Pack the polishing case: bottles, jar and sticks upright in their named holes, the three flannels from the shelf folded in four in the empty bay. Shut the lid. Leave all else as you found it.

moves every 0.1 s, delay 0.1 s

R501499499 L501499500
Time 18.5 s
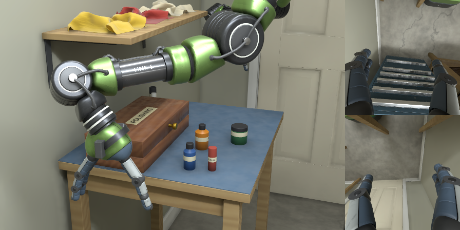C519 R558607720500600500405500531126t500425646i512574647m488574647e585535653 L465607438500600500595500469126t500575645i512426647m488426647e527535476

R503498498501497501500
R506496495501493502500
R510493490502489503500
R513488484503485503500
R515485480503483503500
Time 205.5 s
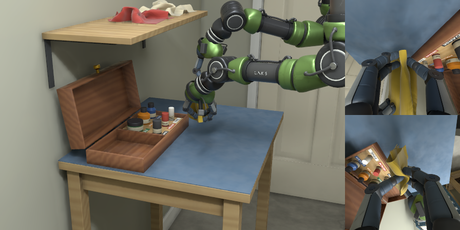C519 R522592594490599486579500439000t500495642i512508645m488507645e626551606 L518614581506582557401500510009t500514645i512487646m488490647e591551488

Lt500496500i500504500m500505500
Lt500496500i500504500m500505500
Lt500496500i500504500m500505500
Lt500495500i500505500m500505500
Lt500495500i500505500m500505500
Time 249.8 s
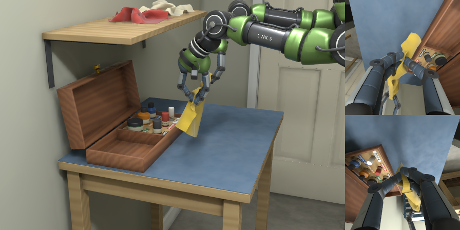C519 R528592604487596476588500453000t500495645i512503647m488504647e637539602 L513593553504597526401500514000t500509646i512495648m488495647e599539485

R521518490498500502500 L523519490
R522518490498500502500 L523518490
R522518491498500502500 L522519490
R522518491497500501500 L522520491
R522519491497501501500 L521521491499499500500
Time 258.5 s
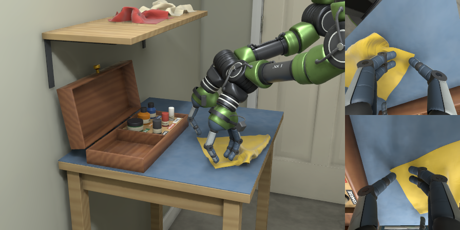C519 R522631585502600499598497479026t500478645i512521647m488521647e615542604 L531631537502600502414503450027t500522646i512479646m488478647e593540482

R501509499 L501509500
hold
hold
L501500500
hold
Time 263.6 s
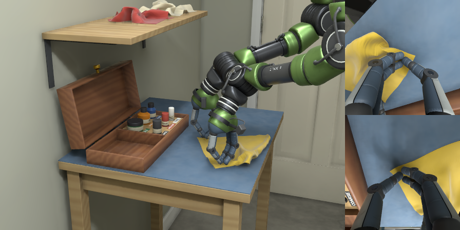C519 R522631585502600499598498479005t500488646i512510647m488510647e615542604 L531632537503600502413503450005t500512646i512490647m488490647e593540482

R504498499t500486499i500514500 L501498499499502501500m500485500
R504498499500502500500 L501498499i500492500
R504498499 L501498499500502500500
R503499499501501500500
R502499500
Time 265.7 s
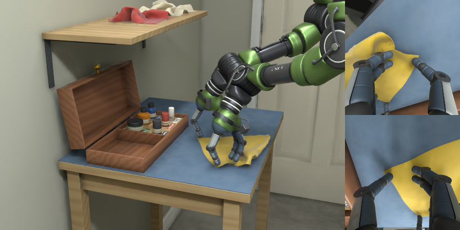C519 R526632584502600499598498480040t500471645i512528647m488527647e618542604 L534633539502600501414502450040t500529646i512472647m488472647e591540482

R501502500
hold
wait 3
R501500500
R501501500
L501502500
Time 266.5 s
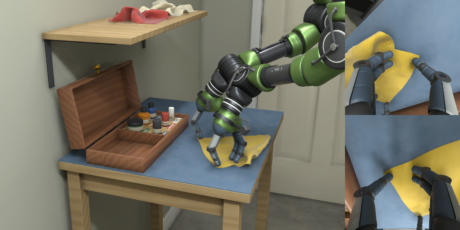C519 R526633584502600499598498480040t500471645i512528647m488527647e617542604 L534633539501600501414502449040t500529645i512472647m488472647e591540482

hold
R500501500
hold
R500502500
L501501500
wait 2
Rt500504501i500496500m500495500 Lt500496500i500504500m500505500
Rt500510501i500490500m500494500 Lt500490500i500505500
Rt500507500i500495500 L501502500i500505500m500505500
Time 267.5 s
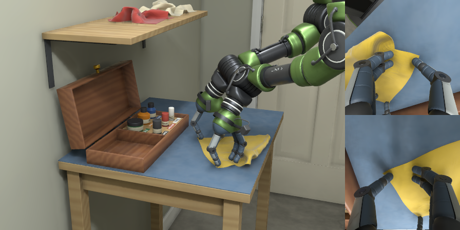C519 R525633584502600499598498480035t500473646i512526647m488525647e617542604 L534633539501600501414502449035t500527646i512475647m488475647e591540482

Rt500507500i500494500m500494500 Lt500499500i500505500m500505500
Rt500507498i500496499m500495499 Lt500502500i500505500m500505500
Rt500518494i500487496m500488496 Lt500494498i500503499m500503499
Rt500526489i500480493m500482493 Lt500483494i500511496m500510496
Rt500519491 L501501499t500473489i500518493m500517493
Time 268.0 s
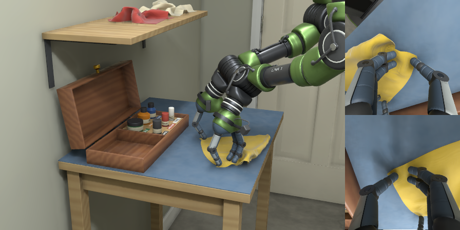C519 R526634584502600499598498480003t500492641i512512644m488511643e617542604 L534634539502600501414502449021t500519644i512481646m488483645e591540482

Rt500507497i500492498m500493498 Lt500475489i500519493m500518493
R501501500t500501501i500497500m500498501 L501501499t500487494i500512496m500511496
Rt500497503i500500501m500502502 Lt500495499i500506499m500506499
Rt500495504i500502502 Lt500500502i500502501m500502501
R501502500t500495503m500502501 L501501500t500502503i500500501m500500501
Rt500496502i500503502m500502501 Lt500503503i500499501m500499501
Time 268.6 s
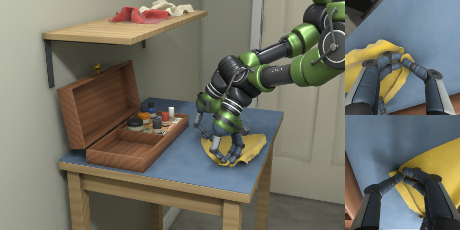C519 R526634584502600499598498480000t500492642i512509644m488509644e617542604 L534634539502600501414502449000t500507641i512490644m488491644e591540482

R501502500t500496502m500502502 L500502500t500503502i500499501m500498501
Ri500503502m500503502 Lt500504502i500498501
Rt500495502 Li500498501m500498501
Lt500505502i500497501
Rt500496502 Lt500505503i500497502m500498501
R501502500 L500501500t500506503
Rt500496502 Li500497502m500498501
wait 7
Rt500497502m500502501 Lt500504502i500498501
Rt500504499i500497500m500496499 Lt500496499i500504499m500505498
R501501500t500513494i500489496m500489496 Lt500487494i500511495m500513495
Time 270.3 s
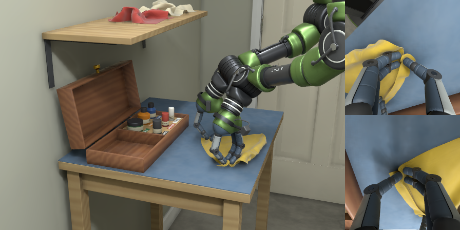C519 R526634584501600499598498480001t500491643i512509645m488510645e617542604 L534634539502600501414502450004t500509643i512489645m488488646e591540483

Rt500522487i500482491m500482491 L500501500t500479488i500518491m500519491
Rt500520488m500483492 Li500518492m500517492
Ri500483492
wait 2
R501498500 L501498499
R501494500 L501494499
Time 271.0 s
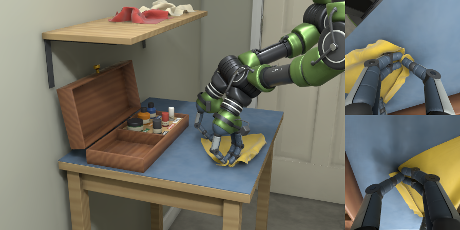C519 R526634584502600499598498480000t500496642i512506644m488506644e617542604 L534634539502600501414502450000t500506642i512492644m488491644e591540483

R501490500 L501490499
R501487500m500484492 L501487500m500517492
R501485500 L501485500
R501485500501500500500 L501485500
R501486500 L501486500
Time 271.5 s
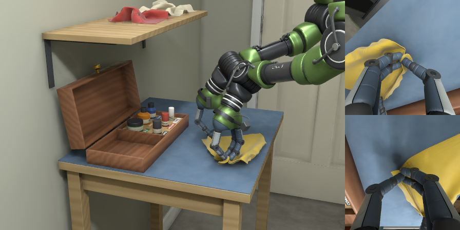C519 R526629584502600499598498480000t500496641i512505644m488506644e619542605 L534629539502600501414502450000t500506642i512492644m488491644e592539481

R501487500 L501487500
R500489500 L501489500
R500492500 L501491499
R500495500
hold
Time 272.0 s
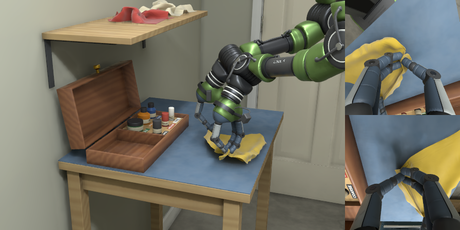C519 R526625584502600500598498480000t500496641i512505644m488506644e620542605 L534624539502600501414502450000t500506642i512492644m488491644e593539479

hold
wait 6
R501493501 L502493501
R501485501 L504485503
R501476502 L506477505500500501500
R500470502500501501500 L508471506
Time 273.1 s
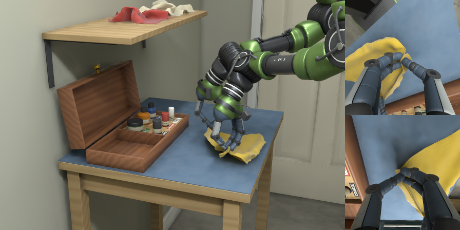C519 R526622584502600500598498480000t500496641i512505644m488506644e622542606 L535621539502600501414502449000t500506642i512492644m488491644e593539478

R500467502t500518489 L508468507499501501500
R500466503500501501500 L509467507
R500466503 L508467507
R499466504500501501500 L507467508500500501500
R498467505 L506467509
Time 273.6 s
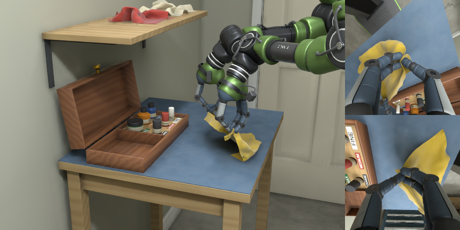C519 R525607586501600500598499479000t500496641i512505644m488506644e625541607 L538608542501600500413501450000t500506641i512492644m488492644e592538475

R497467506 L506467510
R496467507 L505467511t500482490
R496467508 L504467511
R495468509 L503467512
R495468510 L503467512
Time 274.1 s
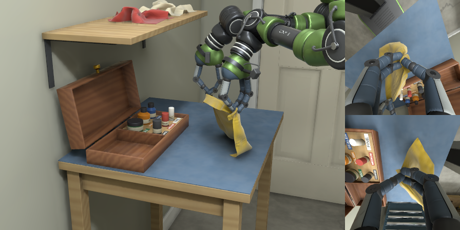C519 R524593588500600500598500478000t500496641i512505644m488506644e624541606 L540593547500600501413500450000t500505641i512492645m488493644e590539477

R494468510 L503468513
R495468509 L503468512
R495470509 L502470512
R496472508 L502473511
R496477506 L502477509
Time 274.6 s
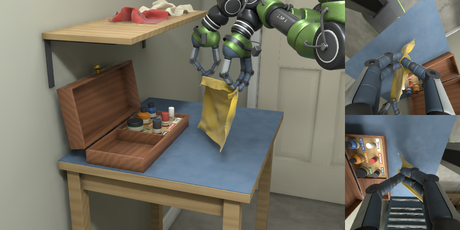C519 R521580592500600500598500478000t500496641i512505644m488506644e621542605 L540580552500600501413500450000t500505641i512492645m488493644e586540483

R498482505 L502482506
R499489503 L502489504
hold
L502498500
hold
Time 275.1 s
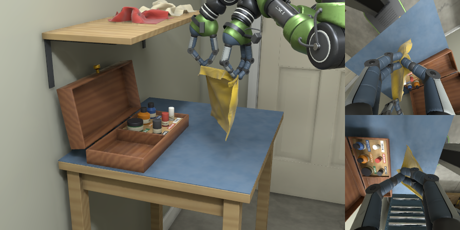C519 R520574594500600500598500478000t500496641i512505644m488506644e619542604 L541574555500600501413500450000t500505641i512492645m488493644e585541485

hold
hold
hold
hold
hold
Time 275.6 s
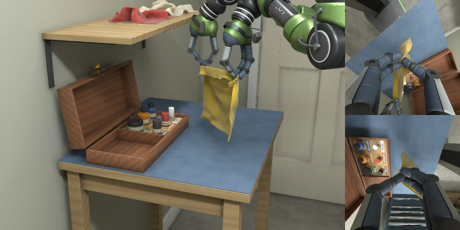C519 R520574594500600500598500478000t500496641i512505644m488506644e619542604 L541574555500600501413500450000t500505641i512492645m488493644e585541485

hold
hold
hold
hold
hold
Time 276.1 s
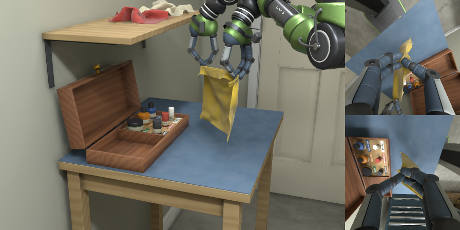C519 R520574594500600500598500478000t500496641i512505644m488506644e619542604 L541574555500600501413500450000t500505641i512492645m488493644e585541485

hold
hold
hold
hold
hold
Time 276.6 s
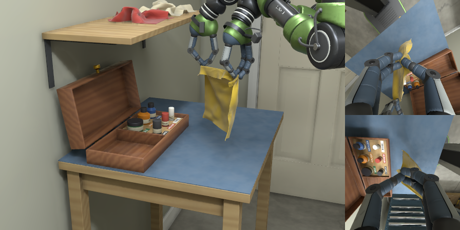C519 R520574594500600500598500478000t500496641i512505644m488506644e619542604 L541574555500600501413500450000t500505641i512492645m488493644e585541485

hold
hold
hold
hold
hold
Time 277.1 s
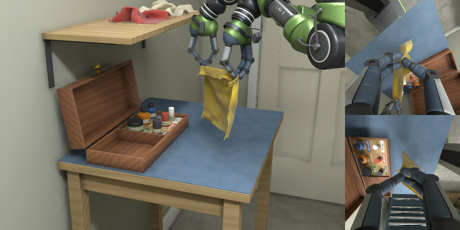C519 R520574594500600500598500478000t500496641i512505644m488506644e619542604 L541574555500600501413500450000t500505641i512492645m488493644e585541485

hold
hold
hold
hold
hold
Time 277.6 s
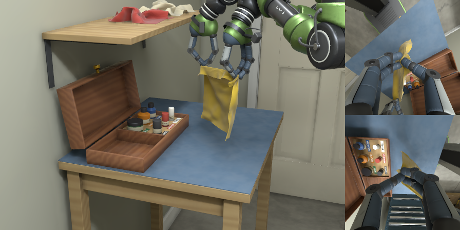C519 R520574594500600500598500478000t500496641i512505644m488506644e619542604 L541574555500600501413500450000t500505641i512492645m488493644e585541485

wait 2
R498504501 L500505501
R496509502501499500500 L499510503502500501500
R492515504501498500500 L496516506503500502500
R490519505500497500500 L495520507504500503500
R490521507 L496522509504500503500
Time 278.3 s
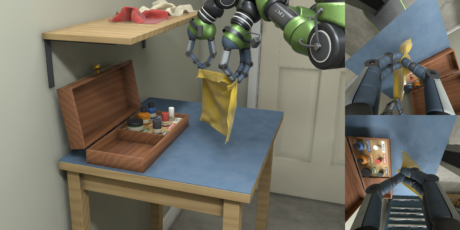C519 R517579595500600500598500480000t500496641i512505644m488506644e618542604 L539579557498600503413500450000t500505641i512492645m488493644e586541485

R493522508500498500500 L499522510504501503500
R501520509499499500500 L506520511503501502500
R509519510499501500500 L512518511502502501500
R516517511498502499500 L517516511501502501500
R519515512498503499500 L519515511501502501500
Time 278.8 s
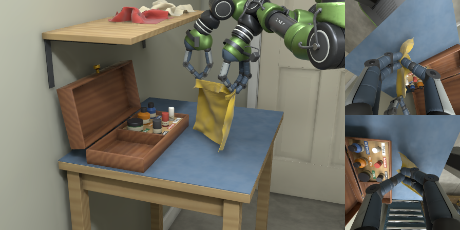C519 R518588599501600499598499480000t500496641i512505644m488506645e620542604 L541588561496600507412499452000t500505641i512492645m488493644e585541484

R520514512498503499500 L520514511501502500500
R519514512498503499500 L520514511500502500500
R519515511499503499500 L520515511500502500500
R518515511499503499500 L519516510500502500500
R518517510500503500500 L518517509500502500500
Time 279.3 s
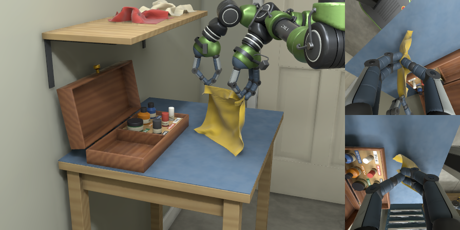C519 R526594605503600496597496476000t500496641i512505644m488506645e627541604 L550594567495600507411499454000t500505641i512492645m488493644e583541486

R517517510500503500500 L518517509
R518518510500504500500 L517518509500501500500
R517518509 L517518509500501500500
R517519509500503500500 L517518509
R517519509500503500500 L517518509500502500500
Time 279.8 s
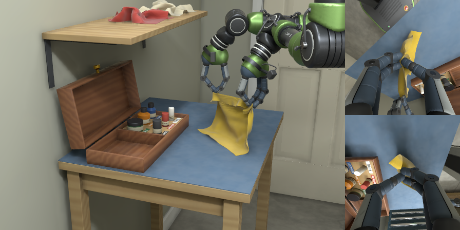C519 R533602609503600496596496472000t500496641i512505644m488506645e634540603 L557602571495600507410499456000t500505641i512492645m488493644e581541489

R516518510501503500500 L517518509
R517518510501503500500 L517519509
R517518510500503500500 L517519509
R517519509500503500500 L517519509500501499500
R516519509500504500500 L517518509
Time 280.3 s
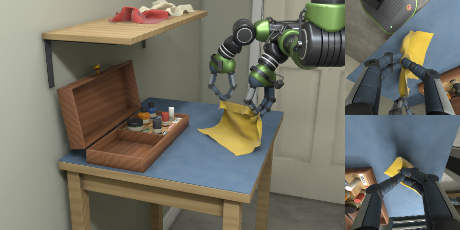C519 R540610613503600495595496468000t500496641i512505644m488506645e639538601 L564611575495600507409499457000t500505641i512492645m488493644e580542494

R516518509 L516518508500502500500
R515517509501503500500 L515517508
R514515508501503500500 L514515507
R511513507 L512513506
R509510505500502500500 L510510504
